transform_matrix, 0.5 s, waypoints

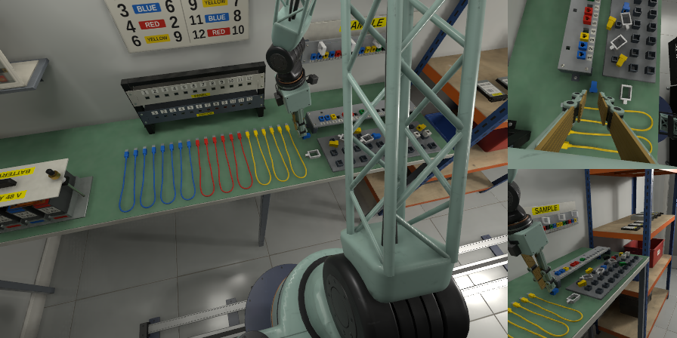R 623 -120 910, -1 -29 -96, -100 0 1, 31. Base. Camera 50 195 1579, 53 -12 -84, -22 -98 0
matrix: 0.002 -1.000 -0.005 0.623 -0.956 -0.001 -0.293 -0.120 0.293 0.006 -0.956 0.910; gripper: 0.031
base: 0.000 0.000 0.000

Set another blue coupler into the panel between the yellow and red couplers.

matrix: 0.010 -1.000 0.006 0.621 -0.952 -0.011 -0.305 -0.130 0.305 -0.002 -0.952 0.878
